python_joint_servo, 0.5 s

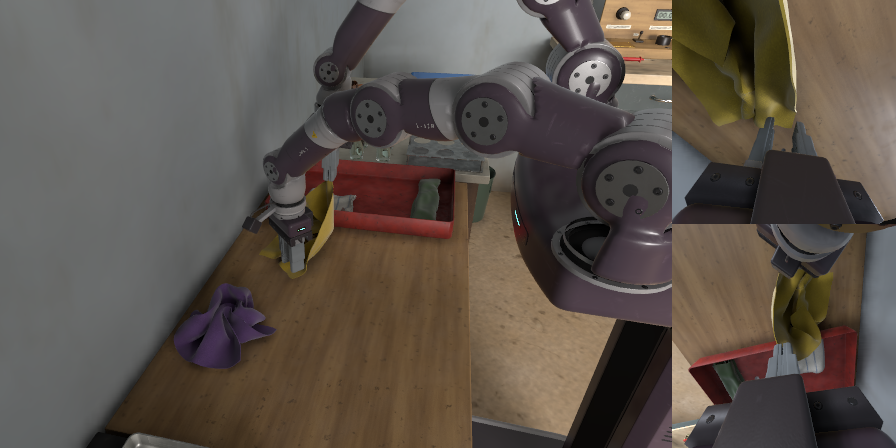R joints -1 33 26 84 0 33 -89, 504 -180 960, 5 0 -100, 100 1 5, 1. L joints -26 79 11 41 1 48 -107, 552 -48 816, 1 -1 -100, -75 67 -1, 28. Torso joints 776. Base. Camera 251 685 1419, 23 -81 -55, -97 -26 -2
right.servo_j([-0.022, 0.578, 0.461, 1.469, -0.005, 0.578, -1.554])
right.gripper.move(0.001)
left.servo_j([-0.447, 1.383, 0.187, 0.723, 0.009, 0.834, -1.860])
left.gripper.move(0.028)
torso.move(0.776)
base.move(0.000, 0.000, 0.000)

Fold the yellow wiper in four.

right.gripper.move(0.000)
left.servo_j([-0.448, 1.376, 0.188, 0.727, 0.009, 0.838, -1.859])
